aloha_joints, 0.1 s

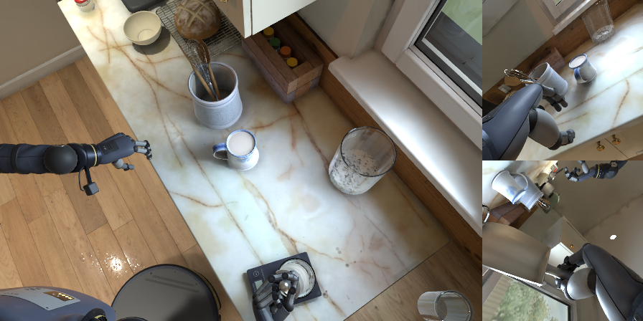R joints 54 135 -121 133 61 69 -90, 263 -483 329, 85 -49 18, 48 87 9, 0, tips 15 42 122, 24 52 125, 7 47 123, -10 43 56, -22 42 51. L joints 73 36 -87 116 -137 52 -131, 500 -8 184, 11 -15 -98, -73 66 -18, 42, tips 15 -18 124, 24 -75 125, 6 -75 125, -10 -41 66, -21 -39 60. Torso joints 854. Camera 218 -422 1102, 35 12 -93, 21 -98 -5
[1.276, 0.630, -1.523, 2.019, -2.400, 0.905, -2.286, 0.44, 0.015, -0.018, 0.124, 0.024, -0.075, 0.125, 0.006, -0.075, 0.125, -0.010, -0.041, 0.066, -0.021, -0.039, 0.060, 0.950, 2.365, -2.105, 2.322, 1.067, 1.201, -1.566, 0.00, 0.015, 0.042, 0.122, 0.024, 0.052, 0.125, 0.007, 0.047, 0.123, -0.010, 0.043, 0.056, -0.022, 0.042, 0.051, 0.854]

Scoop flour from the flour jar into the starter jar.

[1.276, 0.630, -1.523, 2.019, -2.400, 0.904, -2.286, 0.44, 0.015, -0.017, 0.124, 0.024, -0.075, 0.125, 0.006, -0.075, 0.125, -0.010, -0.041, 0.065, -0.021, -0.039, 0.060, 1.028, 2.312, -2.235, 2.253, 0.946, 1.329, -1.670, 0.00, 0.013, 0.066, 0.111, 0.020, 0.039, 0.121, 0.005, 0.039, 0.118, -0.011, 0.043, 0.056, -0.021, 0.041, 0.051, 0.854]
